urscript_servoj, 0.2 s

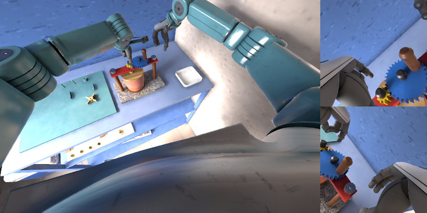R joints 77 29 -66 67 65 -63 9, 643 -175 259, 0 0 -100, 90 43 0, 44, tips 15 17 124, 24 76 125, 6 77 126. L joints 87 2 -91 60 49 -74 77, 618 10 228, 0 0 -100, -98 -20 0, 60, tips 15 5 124, 15 -97 125, 6 -44 74. Torso joints 406. Base. Camera 101 -18 624, 46 -13 -88, -27 -96 0
servoj([1.3466, 0.5091, -1.1435, 1.1768, 1.1375, -1.0912, 0.1540]) # right
rq_move(138) # right
set_thumb([0.015, 0.017, 0.124]) # right
set_index([0.024, 0.076, 0.125]) # right
set_middle([0.006, 0.077, 0.126]) # right
servoj([1.5105, 0.0432, -1.5948, 1.0539, 0.8491, -1.2916, 1.3363]) # left
rq_move(95) # left
set_thumb([0.015, 0.005, 0.124]) # left
set_index([0.015, -0.097, 0.125]) # left
set_middle([0.006, -0.044, 0.074]) # left
set_torso([0.406])
set_base([0.000, 0.000, 0.0000])

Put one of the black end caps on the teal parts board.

set_index([0.024, 0.077, 0.125]) # right
set_middle([0.006, 0.076, 0.125]) # right
servoj([1.4963, 0.0405, -1.5988, 1.0452, 0.8385, -1.2789, 1.3400]) # left
rq_move(112) # left
set_thumb([0.015, 0.000, 0.124]) # left
set_index([0.015, -0.092, 0.125]) # left
set_middle([0.007, -0.043, 0.074]) # left
set_base([0.000, 0.000, 0.0003])
